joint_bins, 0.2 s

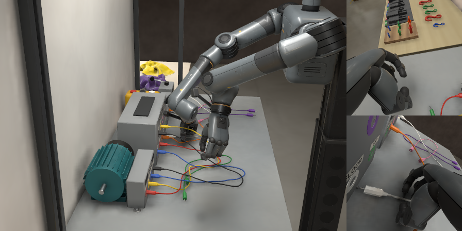R joints 72 2 -107 40 -103 90 -16, 505 -40 1, 12 -8 -99, -22 -97 5, 10, tips 17 28 107, 26 65 109, 6 44 75, -13 40 66. L joints 67 110 -92 119 -119 70 -29, 412 471 204, 37 -6 -93, 29 -94 17, 9, tips 17 -28 107, 26 -65 109, 6 -44 75, -13 -40 67. Torso joints 818. Base. Camera 388 1640 847, 9 -91 -40, -99 -11 1

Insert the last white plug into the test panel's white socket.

127 126 128 123 128 127 126 26 128 128 128 128 128 128 128 128 128 128 128 128 128 128 128 128 128 128 128 25 128 128 128 128 128 128 128 128 128 128 128 128 128 128 128 128
